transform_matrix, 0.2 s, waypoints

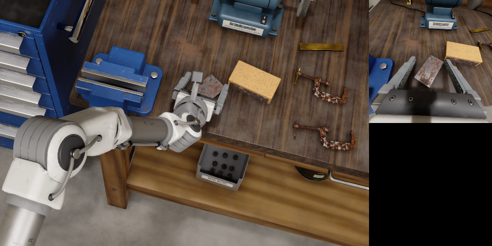R 753 -200 37, 82 -7 -57, -9 -100 0, 80. Camera 56 -249 1262, 43 5 -90, 24 -97 6
matrix: 0.569 -0.085 0.818 0.753 -0.051 -0.996 -0.068 -0.200 0.820 -0.003 -0.572 0.037; gripper: 0.080

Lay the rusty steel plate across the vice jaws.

matrix: 0.572 -0.081 0.817 0.754 -0.041 -0.997 -0.070 -0.206 0.820 0.006 -0.573 0.026
